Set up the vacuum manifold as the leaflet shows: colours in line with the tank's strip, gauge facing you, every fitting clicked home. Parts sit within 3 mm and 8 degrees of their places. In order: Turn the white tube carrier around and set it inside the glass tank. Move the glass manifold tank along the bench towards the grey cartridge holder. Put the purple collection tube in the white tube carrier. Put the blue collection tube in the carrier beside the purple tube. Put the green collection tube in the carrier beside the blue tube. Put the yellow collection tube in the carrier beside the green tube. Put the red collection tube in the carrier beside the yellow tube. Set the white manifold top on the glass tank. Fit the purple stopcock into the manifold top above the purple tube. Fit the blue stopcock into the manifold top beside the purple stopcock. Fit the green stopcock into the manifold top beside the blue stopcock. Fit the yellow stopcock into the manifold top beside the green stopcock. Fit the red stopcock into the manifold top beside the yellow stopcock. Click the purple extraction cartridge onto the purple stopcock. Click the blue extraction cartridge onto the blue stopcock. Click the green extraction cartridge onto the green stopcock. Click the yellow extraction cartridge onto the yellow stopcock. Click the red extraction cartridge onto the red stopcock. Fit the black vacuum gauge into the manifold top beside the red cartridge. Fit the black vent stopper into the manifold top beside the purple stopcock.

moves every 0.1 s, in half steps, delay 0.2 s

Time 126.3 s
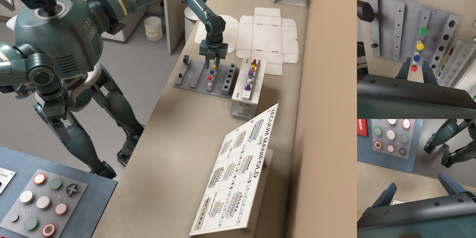C552 R413679381499600500485500599110e343610357 L531727490500600500595500468031e492666554

L500518500
L502536501
L502542501
L501534498
L500520500
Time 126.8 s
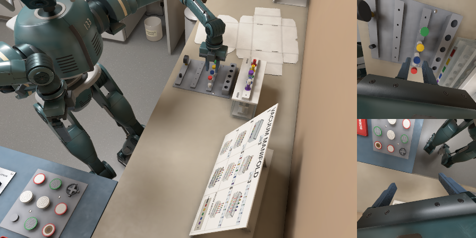C552 R413679381499600500485500599110e343610357 L531731490500600500595500468031e492667554

hold
hold
L500500500500500500469
hold
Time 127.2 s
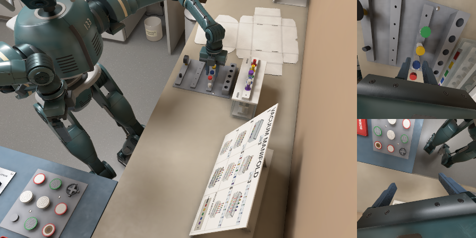C552 R413679381499600500485500599110e343610357 L531736490500600500595500468031e492668553

hold
hold
hold
hold
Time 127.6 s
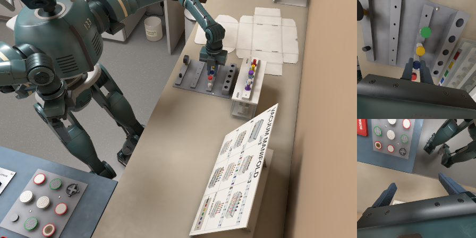C552 R413679381499600500485500599110e343610357 L531736490500600500595500468017e492668553

L502478496
L508456493
L523434478
L541422462
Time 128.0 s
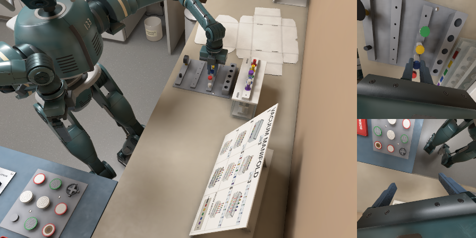C552 R413679381499600500485500599110e343610357 L531733490500600500595500468017e492668553

L553418451
L557420447
L561422442
L562426440
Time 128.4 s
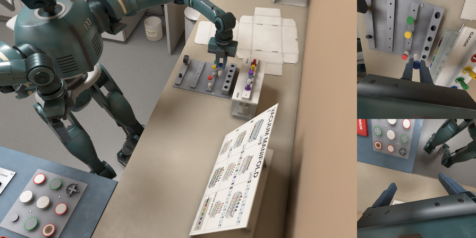C552 R413679381499600500485500599110e343610357 L540716482500600500595500469017e497669546

L564430441e538478405
L565432439501500498500e530468404
L564440441
L560452446
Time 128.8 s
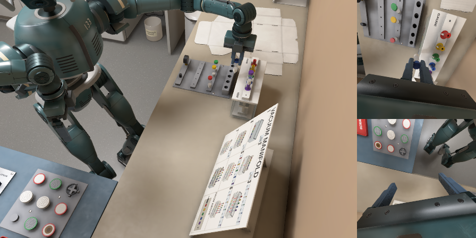C552 R413679381499600500485500599110e343610357 L553701469499600500595501468017e506667527

L544480461
L528504477
L515512491
hold
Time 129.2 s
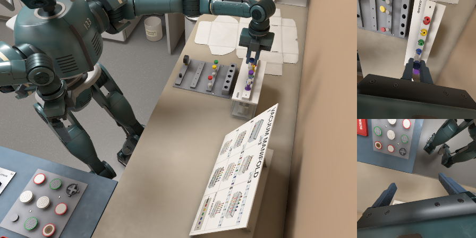C552 R413679381499600500485500599110e343610357 L564693459499600500595501468017e510660507

L500502500
hold
L500504500
L500512500
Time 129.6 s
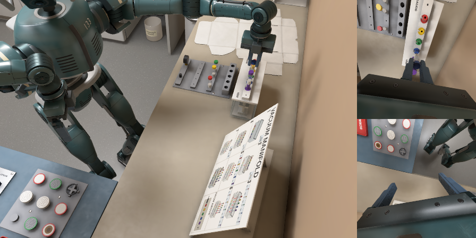C552 R413679381499600500485500599110e343610357 L565694459500600500595500468017e510660505

L500522500
L499526502
L499528502
L498532504
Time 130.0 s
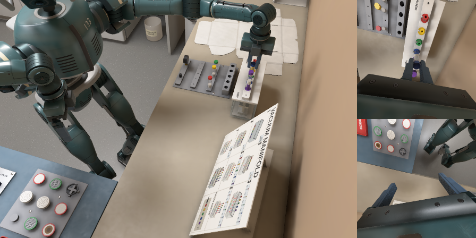C552 R413679381499600500485500599110e343610357 L565697459500600500595500468017e510661506

L500540504502500501500
L500540504
hold
hold
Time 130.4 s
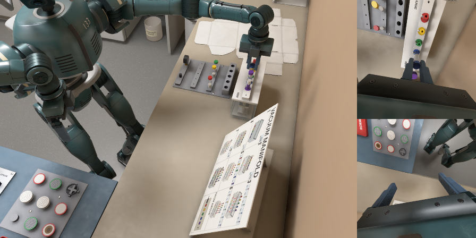C552 R412679381499600500485500599110e343610357 L564698459502600499595498468017e510663507

hold
L502516501
L501504498503500503514
L501500498
L500500500
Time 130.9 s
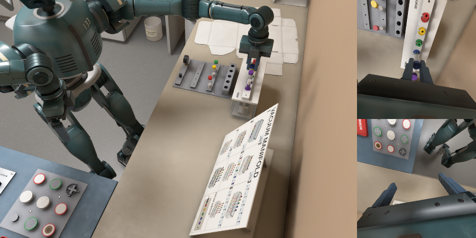C552 R412679381499600500485500599110e343610357 L565699459501600499595499468017e510663507

hold
hold
L500498500
L500494500
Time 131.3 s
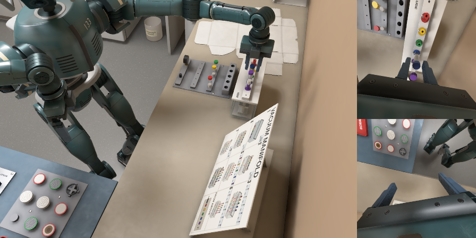C552 R413679381499600500485500599110e343610357 L565699459500600500595500468031e510663507

L500476500
L499460502
L492456514
L482468529
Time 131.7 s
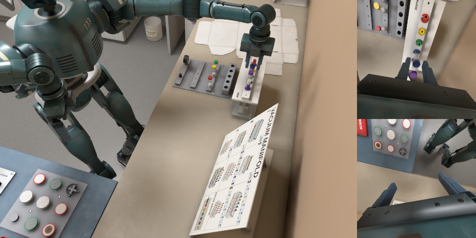C552 R413679381499600500485500599110e343610357 L565696459500600500595500468031e510662506

L471500555
L458530573e485524601
L454552582e477526610
L452562582e467524608
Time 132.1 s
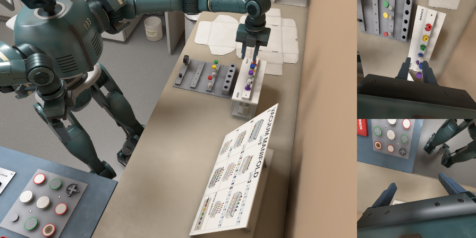C552 R413679381499600500485499599110e343610357 L560692467500600500595500468031e509661514

L454568578e462518599
L455570576e456508594
L455570576
L457568577499500502500
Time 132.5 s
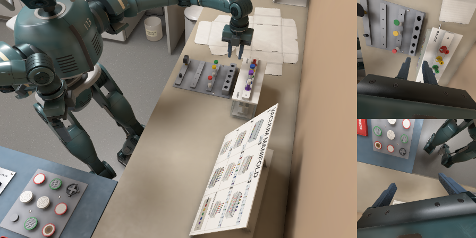C552 R413679381499600500485499599110e343610357 L550706484501600500595499468031e503666537

L457568577
L458564573
L465552559
L476536540
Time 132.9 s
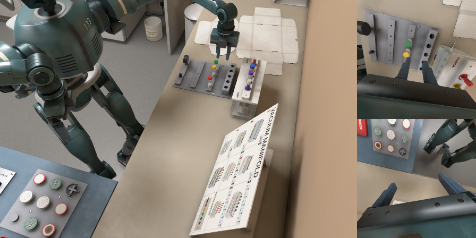C552 R413679381499600500485499599110e343610357 L540722502501600500595499468031e489663558

L488518521
hold
L500500500
hold
